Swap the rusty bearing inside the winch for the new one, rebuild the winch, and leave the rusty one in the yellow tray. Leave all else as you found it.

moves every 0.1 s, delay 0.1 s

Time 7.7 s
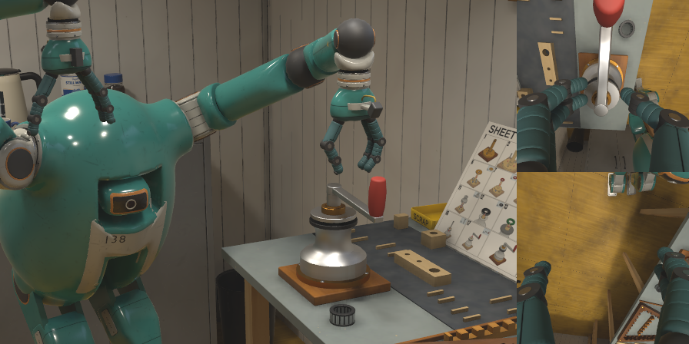C515 R416572610500600500573500568126t500425646i512574647m488574647e344532615 L543597621500600500408500460037t500529645i512474646m488474646e526560691

L505523488505501502500t500503501
L505526489505501502500
L504525491503501501500
L502521495i500499500m500499500
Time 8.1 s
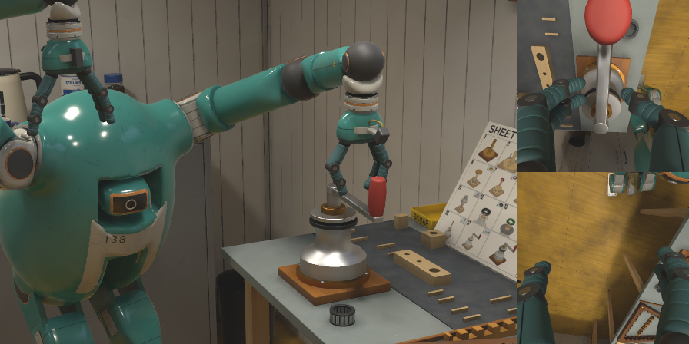C515 R416572610500600501573500568126t500425646i512574647m488574647e344532615 L545607617497600507408500461043t500531646i512471647m488471647e523566683

L500516498
L500509500
L500503500500500500500
L500500500
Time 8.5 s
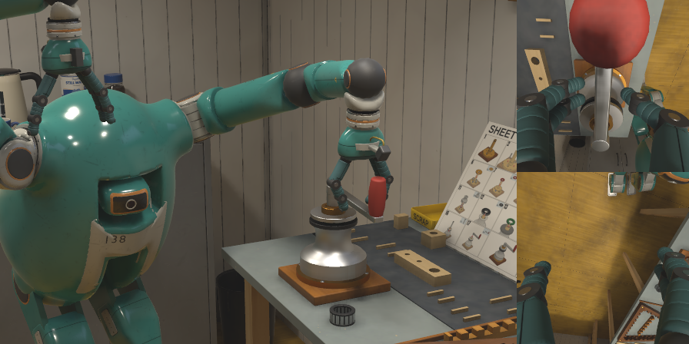C515 R416572610500600500573500568126t500425646i512574647m488574647e344532615 L545613616497600507408500462044t500531646i512470647m488470647e524569682

hold
Lt500498500i500502500m500502500
Lt500495500i500505500m500505500
Lt500495500
Lt500495500i500505500m500505500
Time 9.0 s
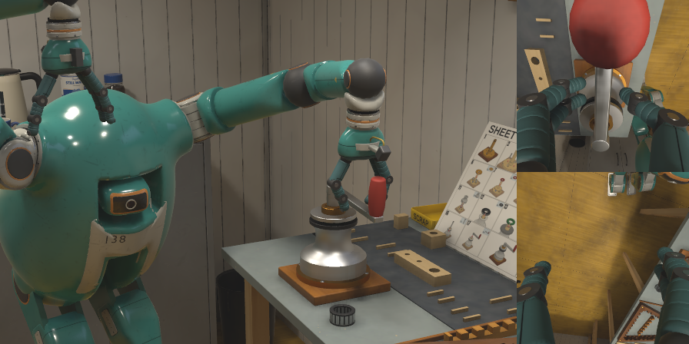C515 R416572610500600501573500568126t500425646i512574647m488574647e344532615 L545613616497600507408500461038t500528646i512473647m488473647e524569682

Lt500495500i500505500m500505500
Lt500495500i500505500m500505500
Lt500495500i500505500m500505500
Lt500495500i500505500m500505500
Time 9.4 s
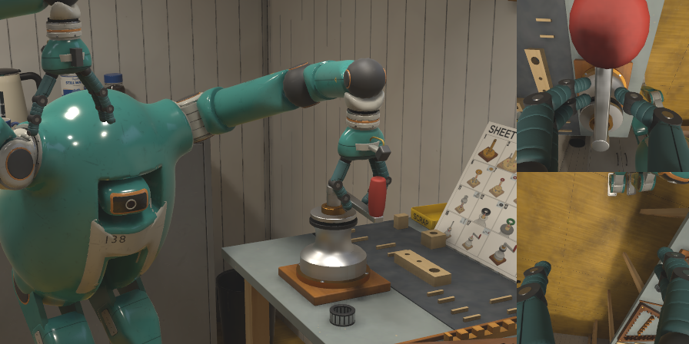C515 R416572610500600501573500568126t500425646i512574647m488574647e344532615 L545613616497600507408500461027t500522646i512478647m488478647e524569682

Lt500495500i500505500m500505500
Lt500495500i500505500m500505500
Lt500495500i500505500m500505500
Lt500498499i500502499m500502499
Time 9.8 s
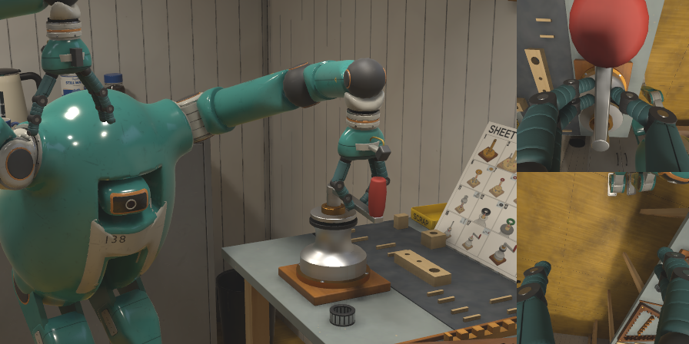C515 R416572610500600501573500568126t500425646i512574647m488574647e344532615 L545613616497600507408500461017t500518646i512483647m488483647e524569682

Lt500486494i500511496m500511496
Lt500475486i500520491m500519491
Lt500468481i500525488m500525488
Lt500470483
Lt500470483
hold
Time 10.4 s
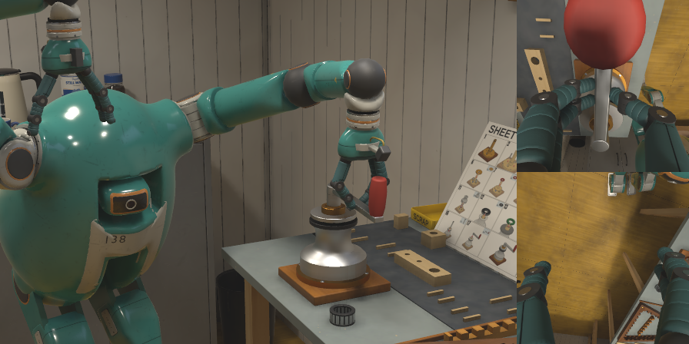C515 R416572610500600501573500568126t500425646i512574647m488574647e344532615 L545613616497600507408500461014t500515645i512484646m488485646e524569682

hold
L500495501497500499500
L499491503494500498500
L499484503495500498500
L499481502
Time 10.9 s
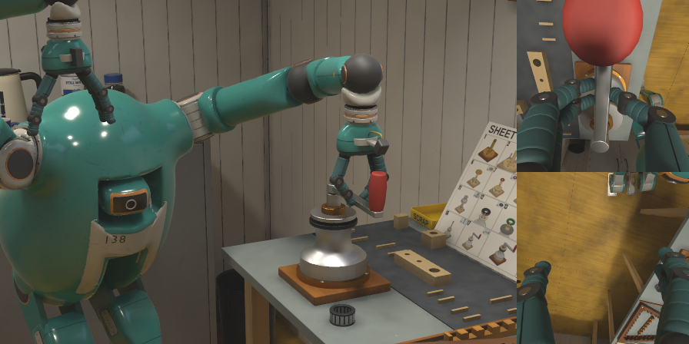C515 R416572610500600501573500568126t500425646i512574647m488574647e344532615 L545611617499600502408500461013t500515645i512484646m488485646e526568686

L499482500499501500500
L499486500
L500491500500500500500
hold
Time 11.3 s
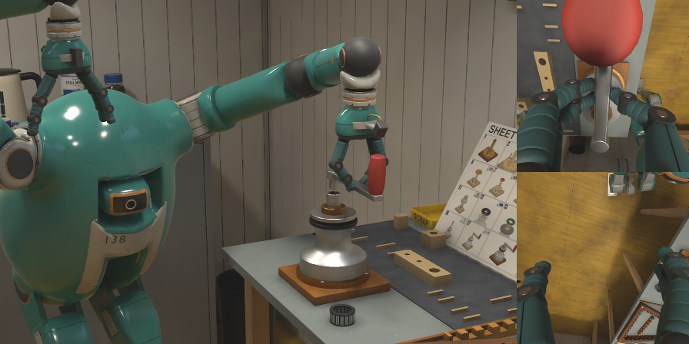C515 R416572610500600501573500568126t500425646i512574647m488574647e344532615 L545604617499600501407500462013t500515645i512484646m488485646e525565686

hold
hold
R503502500505505499500e501504491 L505500505
R506503500511509497500e502508482 L511501511
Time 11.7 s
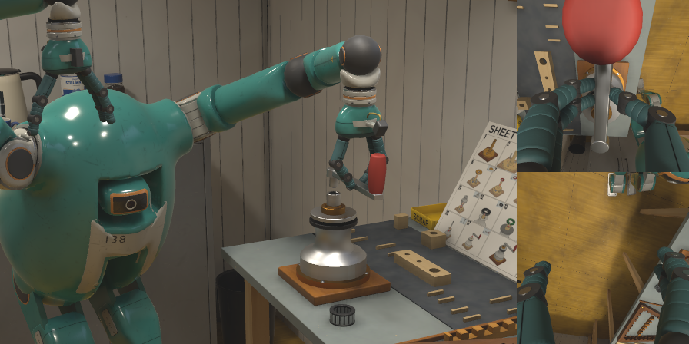C515 R416572610500600501574499568126t500425646i512574647m488574647e344532615 L545604617499600501407500462013t500515645i512484646m488485646e525564686

R508504499514511497500e501512477 L520502519501499500500
R509505499514512497500e501513479 L526504525
R509505499514513496500 L531508531501499501500
R508504500514512496500 L534511535502499501500
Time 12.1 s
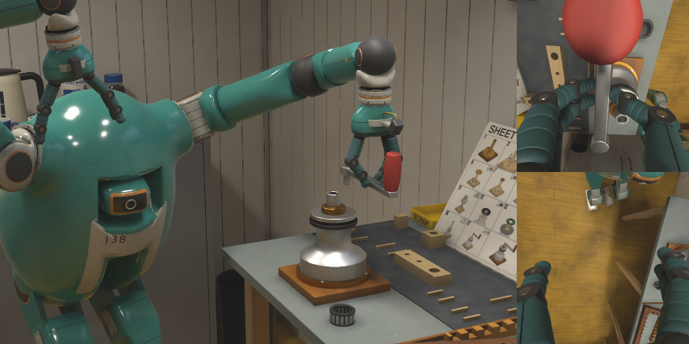C515 R420574610507597521584483552126t500425646i512574647m488574647e345537606 L555605626499600502408500461013t500515645i512484646m488485646e528565692

R507505500515512497500 L533515535
R508505499515512497500 L531520533502500500500
R508505499514512496500 L530525532503500500500
R508505500514512496500 L528528532503500500500
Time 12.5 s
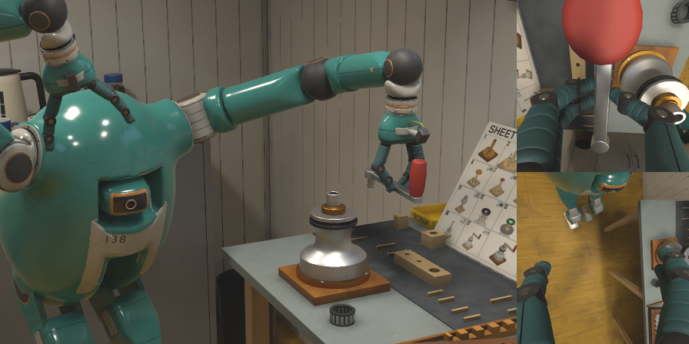C515 R424575611517590540590469530126t500425646i512574647m488574647e344541602 L569613641498600505408500461013t500515645i512484646m488485646e534569702

R507505500514512497500 L527529531502500501500e508509517
R507505500514513497500 L527529531502500501500e507509514
R508506500514513496500 L527529531503500500500e507514512
R508506501515512496500 L527530531e507516512
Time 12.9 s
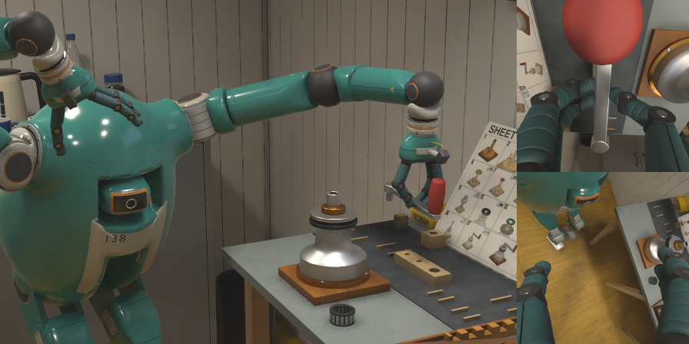C515 R428577611530579554592461505126t500425646i512574647m488574647e340546597 L581626655497600509408501461013t500515645i512484646m488485646e538574710

R508505501515512496500e489515493 L527529530502500500500e505515509
R507504500514512496500e488508498 L526529529502500500500e504515505
R507504501514512496500e487507500 L520531522502500500500
R507508500514512497500e488511499 L513538516
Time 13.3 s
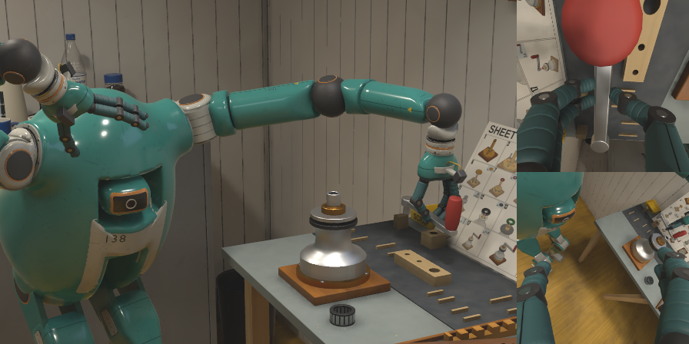C515 R432579612545563563588458479126t500425646i512574647m488574647e335552594 L593640668497599512408502460013t500515645i512484646m488485646e540581713

R508506500514512497500e488509501 L506534506
R508505501514512497500e489506503 L501529502
R507504502513511497500e490503505 L499521500
R505504501511510497500e492499508 L500512500t500471484i500525488
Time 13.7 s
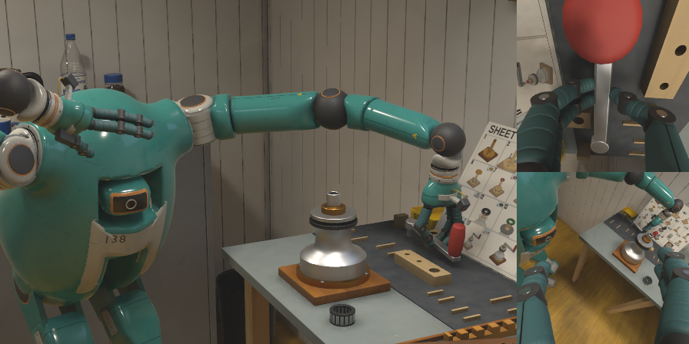C515 R436581612559547566581462455126t500425646i512574647m488574647e330556595 L595655671497599513408502460013t500515645i512484646m488485646e541588714

R503503500507506498500e495498506 L500506500
L500501500
hold
hold
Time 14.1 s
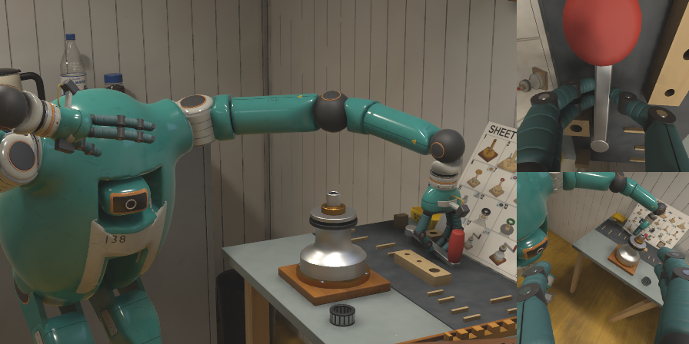C515 R437582612565540565576464446126t500425646i512574647m488574647e328556597 L595657671497599513408503460013t500515645i512485646m488485646e541590714

L500501500t500478489i500519492m500519492
Lt500492497i500507498m500507498
R500500500500501500500 Lt500501500i500499500m500499500
Lt500502500i500498500m500498500
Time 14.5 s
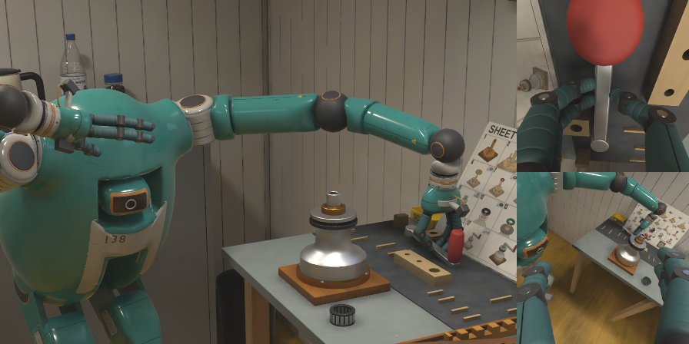C515 R437582612565540565576464446126t500425646i512574647m488574647e328556597 L595657671497599513408503460015t500516645i512484646m488484646e541590714

R500500500500500500500 Lt500503500i500496500m500497500
Lt500503500i500496500m500496500
Lt500513500i500488500m500488500
Lt500520500i500481500m500480500
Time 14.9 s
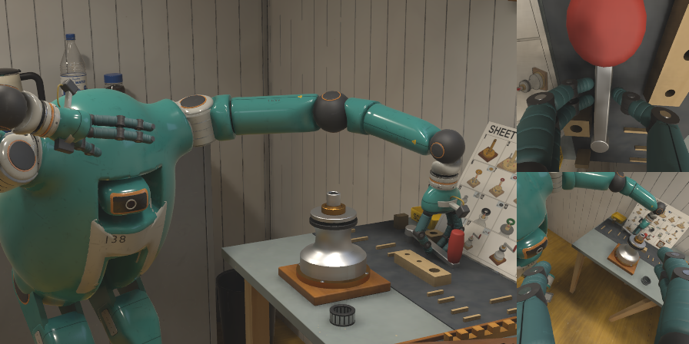C515 R437582612565540564576464445126t500425646i512574647m488574647e328556597 L595657671497599513408503460022t500520645i512480647m488481646e541590714

Lt500519500i500482500m500482500
Lt500512500
Lm500494500
hold
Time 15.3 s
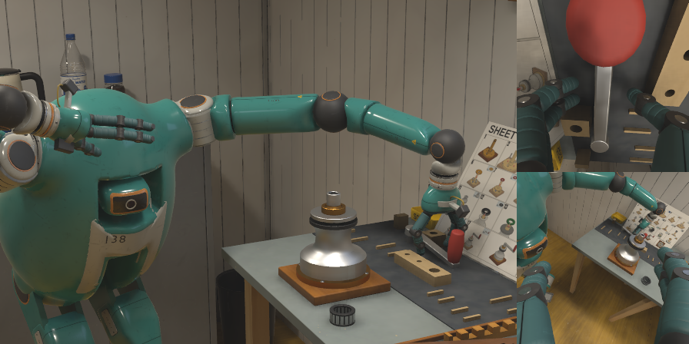C515 R437582612565540565576464445126t500425646i512574647m488574647e328556597 L595657671497599513408503460060t500539645i512462647m488462647e541590714

R501500500501501500500 L500498500
R503502501505504499500e498497504 L500492500500501500500
R505504501509508497500e497495508 L500484500499501500500
R507505501512510497500e495498506 L498473499499501500500
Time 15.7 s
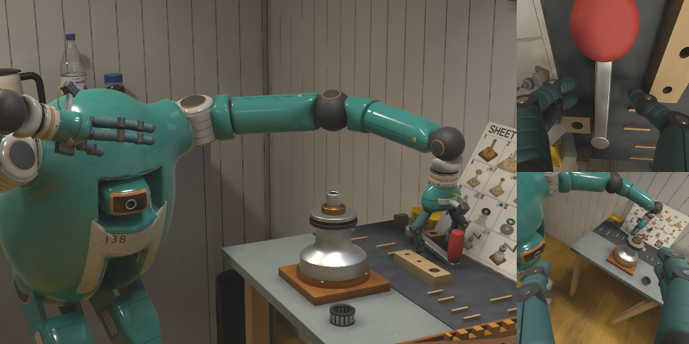C515 R438582612568536564573467440126t500425646i512574647m488574647e327555598 L595655671497599513408502461062t500540645i512461647m488461647e541589714

R508505502513511497500e494503503 L495464498498502500500
R509506502513512496500 L486459493498503500500
R509507502513512496500 L477458489498503500500
R510509502514511497500 L470461484498503500500
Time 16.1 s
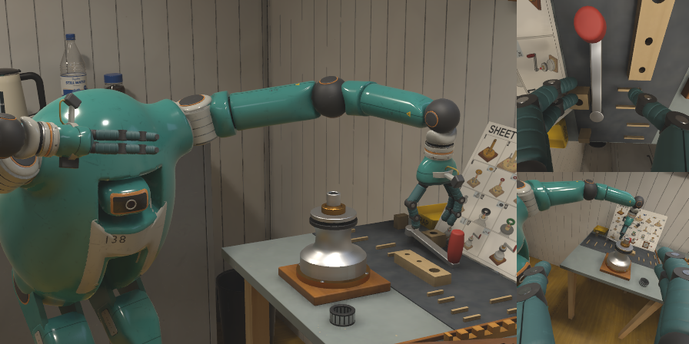C515 R442585613580520556560477423126t500425646i512574647m488574647e325556599 L590639669498599510407502464062t500540645i512461647m488461647e541582717

R512511502514511497500 L465467481498503500500
R515514502513511497500 L462470479498502500500
R517516503512511497500e507516481 L463471480498502500500
R516518503509508498500e512513481 L471477484498502500500
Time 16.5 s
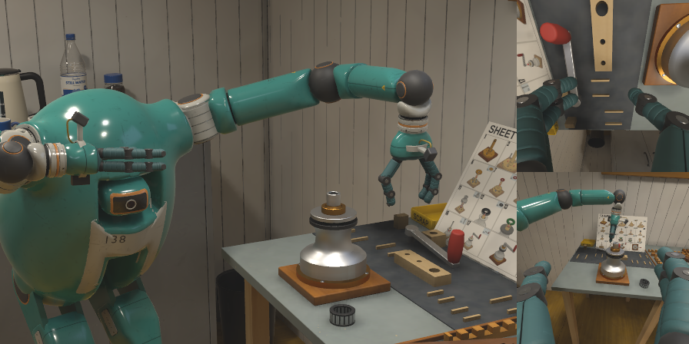C515 R448589614589506545545492411126t500425646i512574647m488574647e324563594 L575624660499600507405501468062t500540645i512461647m488461647e539574721

R515519503505505499500e511524478 L478483488499502501500
R515518503503503499500e506549473 L481486489499501501500
R515518501503503500500e504573473 L480484489499501500500
R520524499503502500500e513581474 L474481486499502500500e496490495
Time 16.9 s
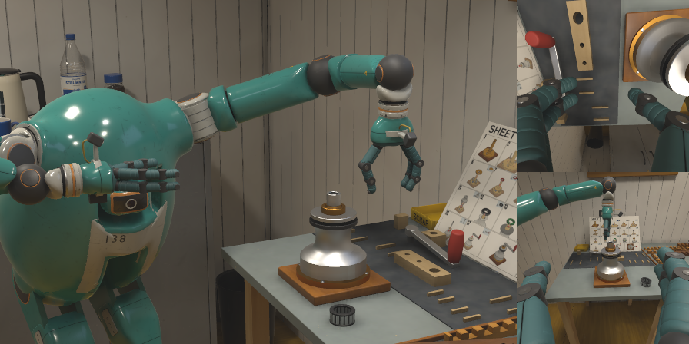C515 R455597615592501539539499408126t500425646i512574647m488574647e328576584 L565616655499600505405501470062t500540645i512461647m488461647e538570721

R527532500501502499500e526571478 L467477482498503500500e494487492
R531537504 L461478478497503500500
R531541506 L457487477498503500500
R529537504 L458497477498502500500
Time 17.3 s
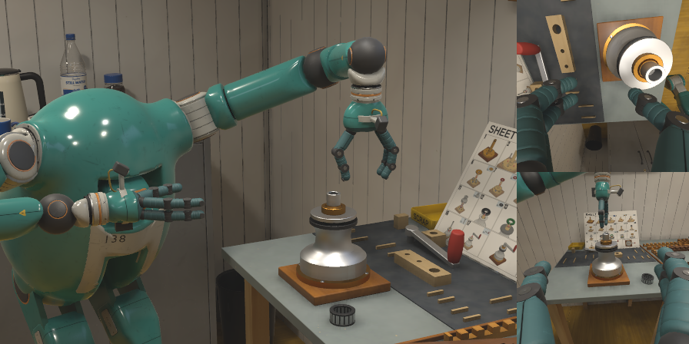C515 R467612616593499536536500407126t500425646i512574647m488574647e338608574 L550607647500600502403501474062t500540645i512461647m488461647e536565718

R525533503500499501500 L461506478498502500500
R519525502 L474519486
R513516502 L489529495e503508499
R507508501 L497528499e503507503
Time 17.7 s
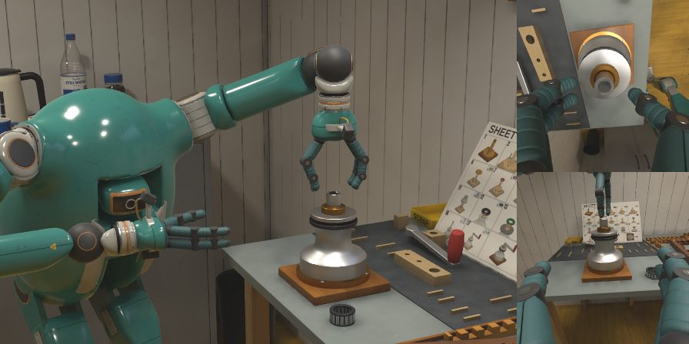C515 R477625617593500537537500407126t500425646i512574647m488574647e350624573 L536612639501600500403501477062t500540645i512461647m488461647e535565713

R502502500 L500520500
L500510500
hold
hold
